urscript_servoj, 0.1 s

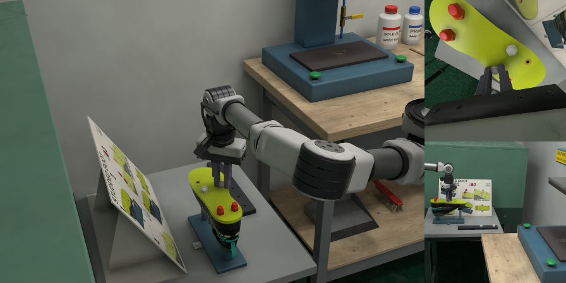R joints -74 108 89 110 73 85 -137, 682 137 961, 0 0 -100, 98 20 0, 15. Torso joints 614. Base. Camera 125 1052 1717, 46 -72 -51, -85 -52 -3
servoj([-1.2906, 1.8823, 1.5493, 1.9215, 1.2720, 1.4798, -2.3916])
rq_move(219)
set_torso([0.614])
set_base([0.000, 0.000, 0.0000])

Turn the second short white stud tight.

servoj([-1.2878, 1.8222, 1.5053, 1.9189, 1.3114, 1.5407, -1.8558])
rq_move(254)
set_torso([0.612])
